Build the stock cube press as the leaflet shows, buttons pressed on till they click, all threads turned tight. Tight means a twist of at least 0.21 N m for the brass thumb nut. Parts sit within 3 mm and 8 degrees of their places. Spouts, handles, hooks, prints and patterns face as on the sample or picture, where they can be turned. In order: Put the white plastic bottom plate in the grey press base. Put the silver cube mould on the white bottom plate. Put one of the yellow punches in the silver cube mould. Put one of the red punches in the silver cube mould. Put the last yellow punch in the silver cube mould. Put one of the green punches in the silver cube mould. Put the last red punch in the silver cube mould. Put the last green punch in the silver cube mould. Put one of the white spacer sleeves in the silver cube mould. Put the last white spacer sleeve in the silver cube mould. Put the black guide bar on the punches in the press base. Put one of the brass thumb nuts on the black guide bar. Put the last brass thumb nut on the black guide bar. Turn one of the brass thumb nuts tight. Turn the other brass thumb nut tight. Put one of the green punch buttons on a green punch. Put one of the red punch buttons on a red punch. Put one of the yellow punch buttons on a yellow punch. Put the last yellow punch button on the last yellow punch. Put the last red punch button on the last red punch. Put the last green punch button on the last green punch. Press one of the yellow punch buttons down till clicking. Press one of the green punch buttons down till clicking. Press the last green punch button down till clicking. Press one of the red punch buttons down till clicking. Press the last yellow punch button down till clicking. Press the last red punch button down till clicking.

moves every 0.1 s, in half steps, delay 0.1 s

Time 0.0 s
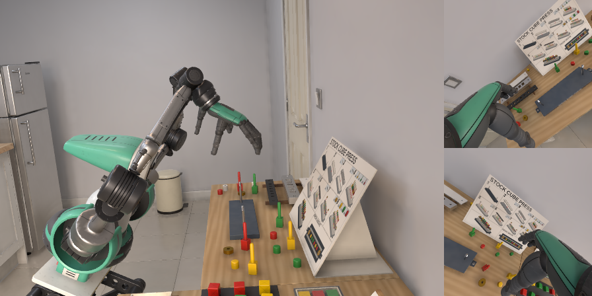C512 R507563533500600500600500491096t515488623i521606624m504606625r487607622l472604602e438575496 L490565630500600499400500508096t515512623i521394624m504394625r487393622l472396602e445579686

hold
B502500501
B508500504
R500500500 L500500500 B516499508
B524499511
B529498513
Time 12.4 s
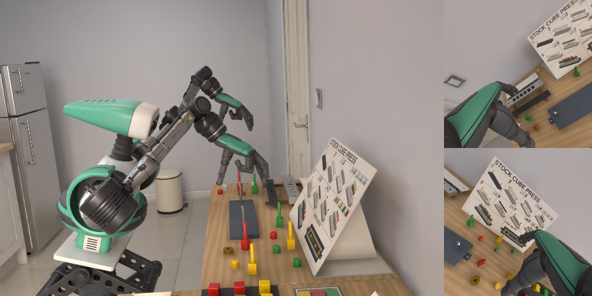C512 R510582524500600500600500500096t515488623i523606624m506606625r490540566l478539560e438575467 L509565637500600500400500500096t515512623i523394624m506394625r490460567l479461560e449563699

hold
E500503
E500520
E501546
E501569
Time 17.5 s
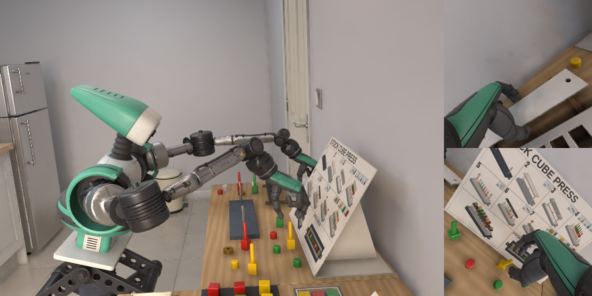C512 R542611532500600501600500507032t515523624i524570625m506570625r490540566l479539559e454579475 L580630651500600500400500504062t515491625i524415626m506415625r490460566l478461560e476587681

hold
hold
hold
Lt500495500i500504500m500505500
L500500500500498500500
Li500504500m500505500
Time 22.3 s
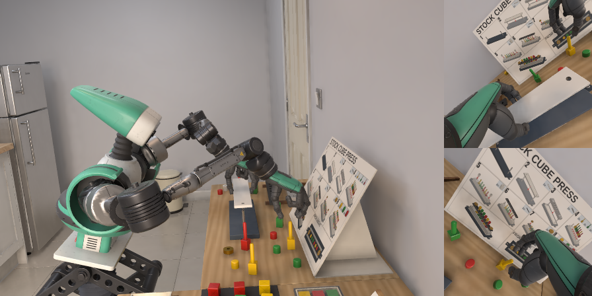C512 R542611532500600501600500507032t515523624i524570625m506570625r490540566l479539559e454579475 L511610592501600501400501500048t516485625i524422625m506422625r490457556l478458551e472567677

hold
hold
hold
L500506500
L500516500
L500532500
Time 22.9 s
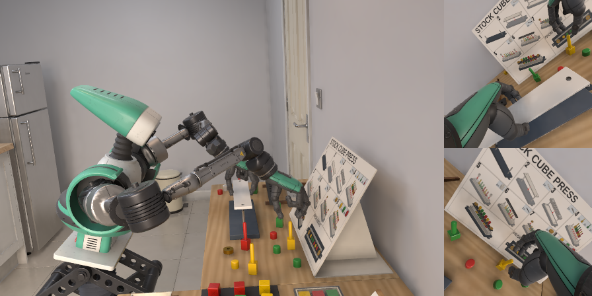C512 R542611532500600501600500507032t515523624i524570625m506570625r490540566l479539559e454579475 L512612592501600501400501500048t516485625i524422625m506422625r490457556l478458551e472568677

L500544500
L500552500502500502500e506512498
L502556500
L500546500
L498542500
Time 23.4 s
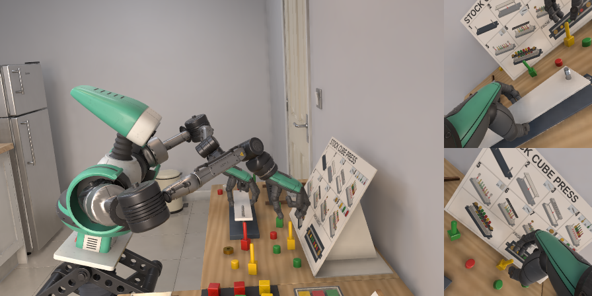C512 R542611532500600501600500507032t515523624i524570625m506570625r490540566l479539559e454579475 L512623592500600501400500500048t516486625i524423625m506423625r490457556l478458551e474572677

L500530500
L500518500
hold
hold
L500502500
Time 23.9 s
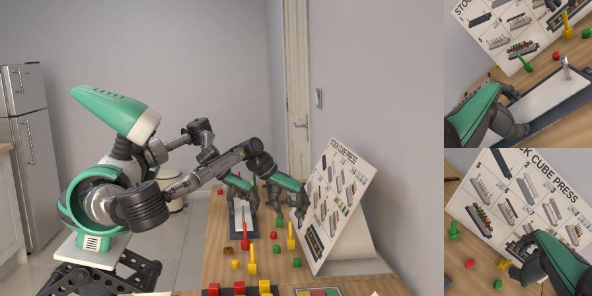C512 R542611532500600501600500507032t515523624i524570625m506570625r490540566l479539559e454579475 L512629592500600501400500500048t516486625i524423625m506423625r490457556l478458551e475574677

hold
Lt501477496i499511499m500510498
Lt500492499i500504499m500504499
L500500500t500501500i500499500m500499500
Lt500501500m500499500
L500496500t500501500i500498500m500498500
L502490504t500501500i500497500m500497500
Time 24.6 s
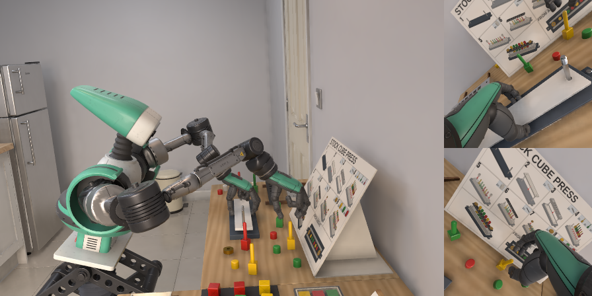C512 R542611532500600501600500507032t515523624i524570625m506570625r490540566l479539559e454579475 L512629592500600501400500500053t516489625i524421625m507421625r490457556l478458551e475574677

L506482510t500505500i500494500m500494500r500501501l500501501
L523478529r500503503
L540478550t500503499r500502506l501502505
L557482568500502500500t499500499r500501504l500501504e470506549
L565488579t499499500r500500503l501501506e466512555
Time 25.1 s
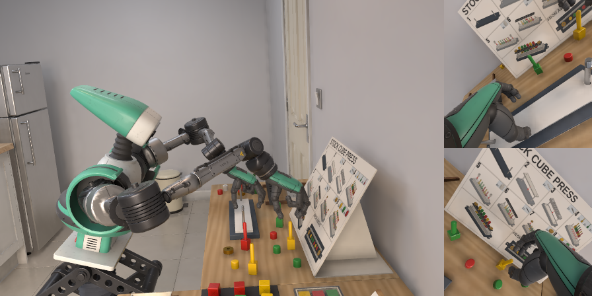C512 R542611532500600501600500507032t515523624i524570625m506570625r490540566l479539559e454579475 L519624601500600501400500501062t516493624i524415625m507415625r490460561l478460555e471574684

L569490583r500500502e466512551
L567492583r500500502l501501503e468514545
L569490583498502498500r500500502e473514535
L569488583r500500502l500500501e475514531
L567490583r500500502l500500501e479512525
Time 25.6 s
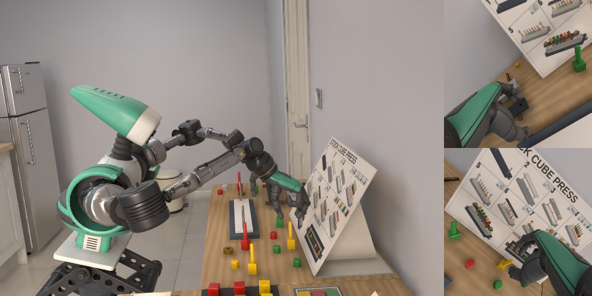C512 R542611532500600501600500507032t515523624i524570625m506570625r490540566l479539559e454579475 L537622623500600500400500502062t515492624i524415625m507415625r490460564l479461559e463578694

L567488583r500500502
L569490583500502500500
L569490583
L565492579
L559494572500500498500
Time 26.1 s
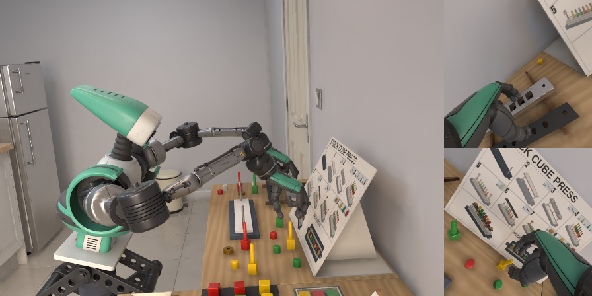C512 R542611532500600501600500507032t515523624i524570625m506570625r490540566l479539559e454579475 L554619644500600500400500503062t515492625i524415625m507415625r490460566l479461560e462580696

L542500552
L525504529e502502498
L510506510e498496500
L502506504
hold
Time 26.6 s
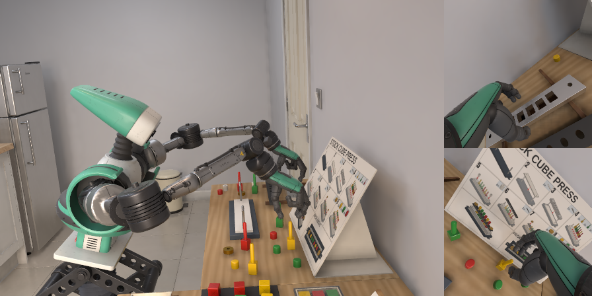C512 R542611532500600501600500507032t515523624i524570625m506570625r490540566l479539559e454579475 L560620652500600500400500503062t515492625i524415625m507415625r490460566l479461560e463581696

hold
hold
hold
L498508498t500498500i500503500m500503500
L498520498500502500500t500497500m500502500
L498534500t501487499i499507500m500506499r500500498l500500498
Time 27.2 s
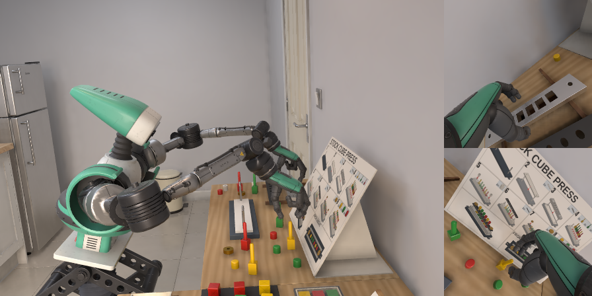C512 R542611532500600501600500507032t515523624i524570625m506570625r490540566l479539559e454579475 L560622651500600500400500503060t515491625i524417625m507416625r490460566l479461560e462582696

L498540500t500499500i499501500m499500500r499500500l501500500
L498532500t500501500m500500501r500500501l500500501
L500518500m500499501r500500501l500500501
L500506500
hold
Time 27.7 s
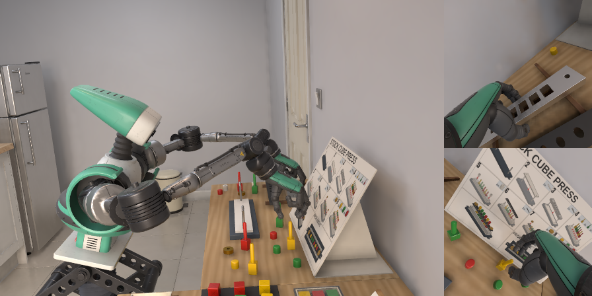C512 R542611532500600501600500507032t515523624i524570625m506570625r490540566l479539559e454579475 L560629652500600500400500504055t515488624i523419625m506418625r490460566l479461560e462584696

hold
hold
L500500500500498498500t500494500i500505501m500505500
hold
Li501505500m500505500
Lt500496500i500506500m500505500
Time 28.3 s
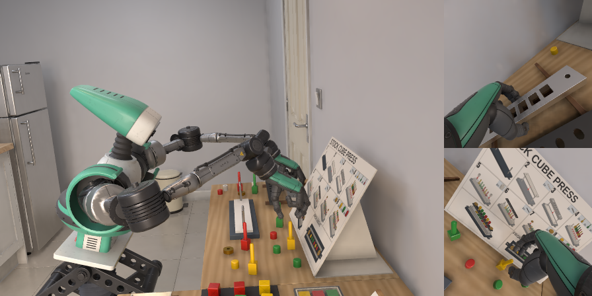C512 R542611532500600501600500507032t515523624i524570625m506570625r490540566l479539559e454579475 L560629651501600500400501503045t515483624i523423626m506423625r490460566l479461560e462584697

L500498500500502500500t500496500i500506500m500505500
Lt500496500i500501500m500501500
Lt500493499i500505499m500504499
Lt502477494i499513497m500511496r500500498l500500498
Lt503463487i498520494m499519493r500500497l501500497
L498498498t504460484i498523493m499521492r500500497
L496492498t504460484i497524493m499522492r500500497l501499497
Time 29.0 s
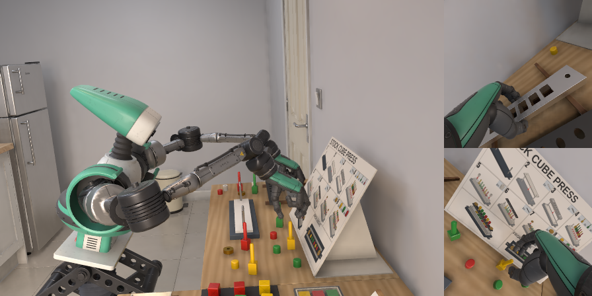C512 R542611532500600500600500507032t515523624i524570625m506570625r490540566l479539559e454579475 L560630652501600500400501504038t515479624i524426625m506426625r490460564l479461558e462584697

L492486492r500500497
L479474475500500500500r500500497l500500498
L462462455r500500497l500500498
L446452436500498500500e494474500
L437454428t504459484r500499497l500499498
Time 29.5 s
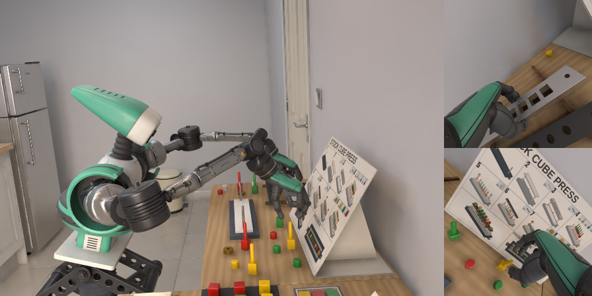C512 R542611532500600500600500507032t515523624i524570625m506570625r490540566l479539559e454579475 L555625645501600500400501504037t515479624i523427625m506427625r490460559l479460554e461582697

L435456423
L433460421
L435460421r499499499l500499498
L433460421500498500500e513470480
L435458423e513464472
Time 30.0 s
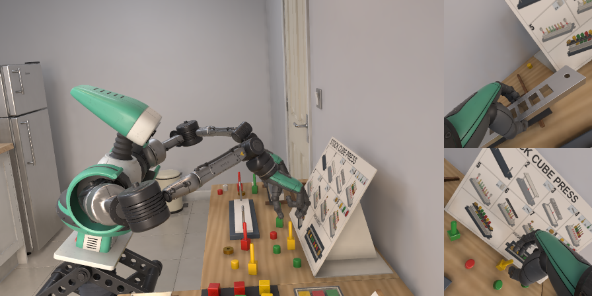C512 R542611532500600500600500507032t515523624i524570625m506570625r490540566l479539559e454579475 L539616626501600500400501503037t515479624i523427625m506427625r490459557l478459551e463576694

L433458421r500498499
L433462423500500502500
L435460423
L435460423
L437460424500498502500e518458449
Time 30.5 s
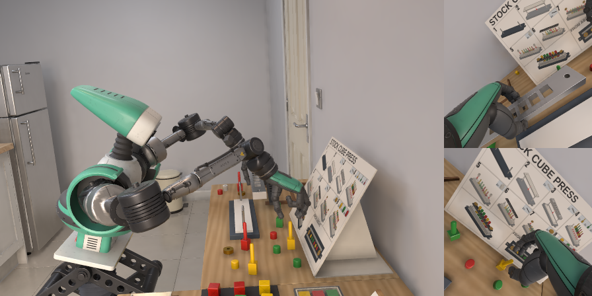C512 R542611532500600500600500507032t515523624i524570625m506570625r490540566l479539559e454579475 L522607606501600500400501502037t515479624i523427625m506427625r490457556l478458551e467568685

L442474434
L454490446
L473506469
L488512488
L498512500
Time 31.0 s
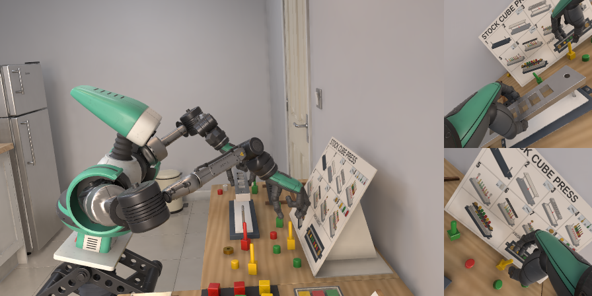C512 R542611532500600501600500507032t515523624i524570625m506570625r490540566l479539559e454579475 L511604592500600500400500501037t515479624i523427625m506427625r490457556l478458551e470563677

hold
L498498500
L498496500
hold
hold
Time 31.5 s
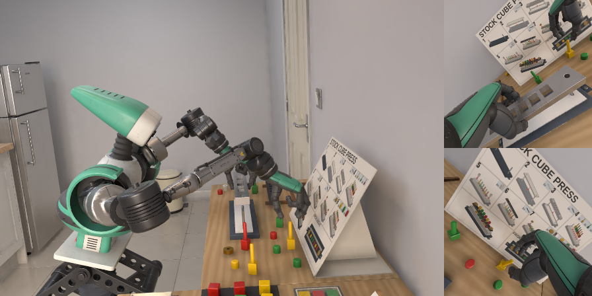C512 R542611532500600501600500507032t515523624i524570625m506570625r490540566l479539559e454579475 L511606592500600500400500501037t515479624i523427625m506427625r490457556l478458551e471564677

L500498500
L500500500
L500502500498500502500
L500504500
L500506500
L498506500
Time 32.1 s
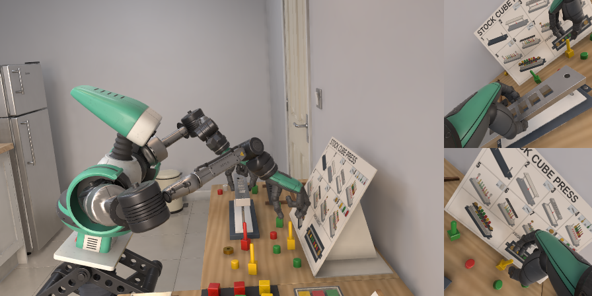C512 R542611532500600501600500507032t515523624i524570625m506570625r490540566l479539559e454579475 L511608592499600499400499501037t515479624i523427625m506427625r490457556l478458551e471565677

L498504500
hold
L500498500t503459484i499522494m499520493
hold
hold
hold
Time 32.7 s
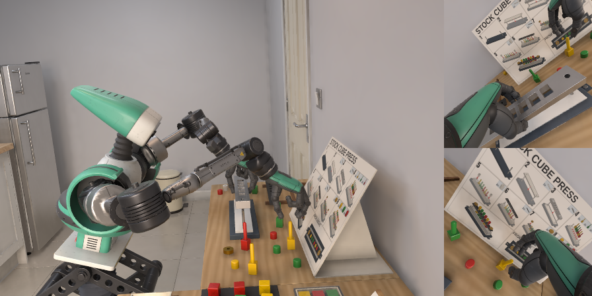C512 R542611532500600501600500507032t515523624i524570625m506570625r490540566l479539559e454579475 L511609592499600499400499501038t515479624i524427625m505427625r490457556l478458551e471566677

R498506500 L498504500
R498514500 L498516500502502500500
R498528500 L498534500
R500538498 L500544500e506514500
R500540498 L498550500e506516502
R498534498 L500548500e506514498
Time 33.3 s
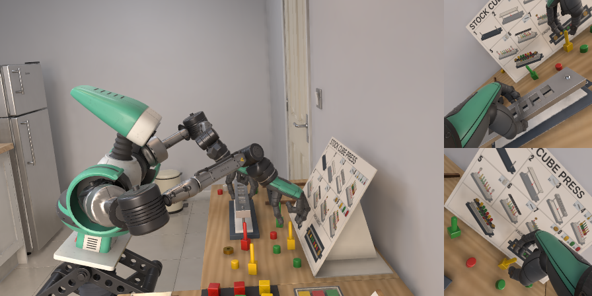C512 R542617532500600500600500507032t515523624i524570625m506570625r490540566l479539559e454581474 L511617592499600500400499502038t515480624i524427625m505427625r490457556l478458551e473569677

R498524500 L500542500e506514498
R500512500 L498530500
L498518502
L500510500
hold
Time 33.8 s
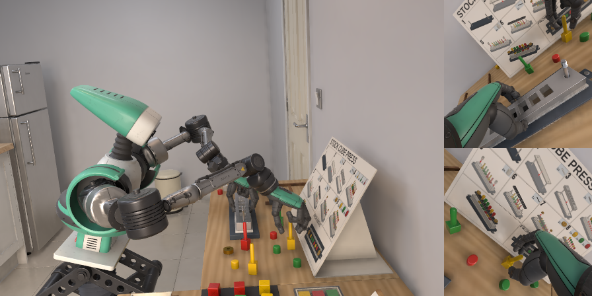C512 R542622531500600501600500507032t515523624i524570625m506570625r490540566l479539559e453582473 L511626592499600500400499501037t515480624i524427625m505427625r490457556l478458551e474571677

L498502500
hold
hold
Rt500505500i500495500m500495500 L500504500t501478495i499512498m500511497
L500502500t500499500i500501500m500501500
Rt500505500i500495500m500495500 Lt500501500i500499500m500499500
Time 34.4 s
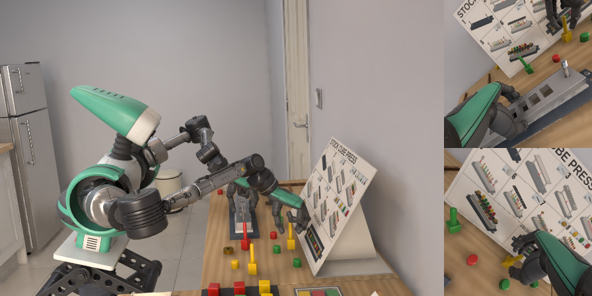C512 R542622531500600500600500507025t515527624i524567625m506567625r490540566l479539559e453582473 L512626592500600500400500501039t515481625i524427626m505427625r490457556l478458551e474571677

Rt500505500i500495500m500495500 L498498500t500501500i500498500m500498500
Rt500504500i500495500m500495500 L498486500t500501500i500498500m500498500
Rt500504500i500495500m500495500 L500472504t500501500i500497500m500497500
Rt500504500i500494500m500495500 L499456522t500507500i500492500m500493500r500501504l500501503
Rt500504500i500494500m500495500 L498450548500502500500t500505500i500494500m500494500
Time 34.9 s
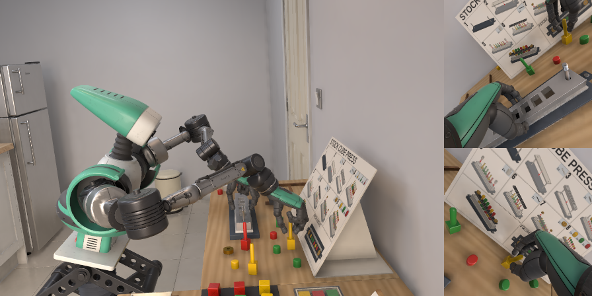C512 R542622531500600501600500507011t516533624i524559626m506559626r490540566l479539559e453582473 L511622594499600500400499502048t515485625i524421626m505422626r490457557l478459551e472570679

R498500502t499505500i500494500m500495500 L499460578i499498500m501498500r500502507l501502506e451500568
Rt499505500i500494500m500495500 L500476602t500500499l500501503e435510586
R498498502498498500500t500505500i500497500m500495500 L500484614500502500500t500499500r500499503
Rt501503499i499498499m500499499 L500486616r500500502l500500502
R500490500t501506498i499497498m500498498r500500498l500501498 L500484614r500500502
